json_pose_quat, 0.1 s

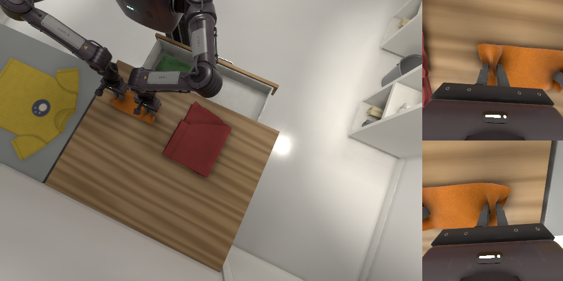R 420 -54 872, 21 0 -98, 0 -100 0, 16. L 426 116 873, 21 -1 -98, 0 -100 1, 18. Base. Camera 637 533 2011, -18 -8 -98, -42 91 0
{"right": {"position": [0.420, -0.054, 0.872], "rotation": [0.001, -0.994, -0.001, -0.107], "gripper": 0.016}, "left": {"position": [0.426, 0.116, 0.873], "rotation": [0.003, 0.994, 0.000, 0.108], "gripper": 0.018}, "base": [0.000, 0.000, 0.000]}

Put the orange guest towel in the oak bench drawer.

{"right": {"position": [0.419, -0.051, 0.870], "rotation": [0.001, -0.994, -0.001, -0.106], "gripper": 0.008}, "left": {"position": [0.425, 0.116, 0.870], "rotation": [-0.001, 0.994, -0.001, 0.105], "gripper": 0.009}}
